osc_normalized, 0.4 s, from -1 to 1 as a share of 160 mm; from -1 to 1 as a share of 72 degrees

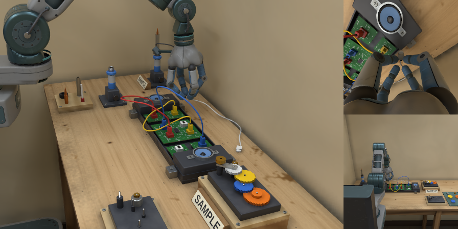R 674 -64 860, 9 -8 -99, 100 4 9, 19, tips 0 -21 157, 22 0 157, 0 17 156, -16 0 156. Base. Camera 236 -1133 1359, 30 84 -45, 94 -33 3

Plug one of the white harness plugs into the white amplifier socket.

[-0.064, 0.056, -0.098, 0.005, 0.006, 0.000, 0.78, 0.000, 0.000, 0.000, 0.000, 0.000, 0.000, 0.000, 0.000, 0.000, 0.000, 0.000, 0.000, 0.000, 0.000, 0.000]
